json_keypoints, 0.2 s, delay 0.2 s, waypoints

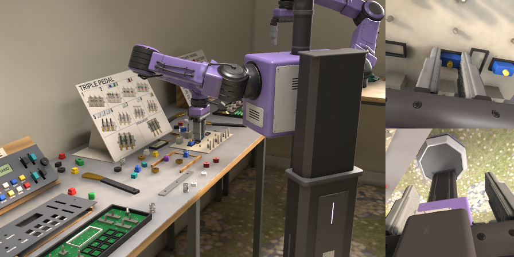R 334 -131 386, 0 0 -100, 0 -100 0, 94. L 404 203 21, 0 0 -100, -65 76 0, 26. Base. Camera -1207 917 597, 88 -37 -30, -39 -92 0
{"right": {"points": [333.7, -130.8, 506.1, 333.6, -73.7, 386.1, 333.6, -187.7, 386.0]}, "left": {"points": [403.9, 202.7, 141.1, 389.1, 220.7, 21.1, 419.1, 185.5, 21.0]}, "base": [0.0, 0.0, 0.000]}

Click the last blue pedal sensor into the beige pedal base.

{"right": {"points": [333.6, -130.9, 506.0, 333.6, -73.8, 386.0, 333.6, -187.8, 385.9]}, "left": {"points": [404.6, 202.6, 152.0, 387.4, 221.4, 32.0, 420.9, 183.0, 32.0]}}
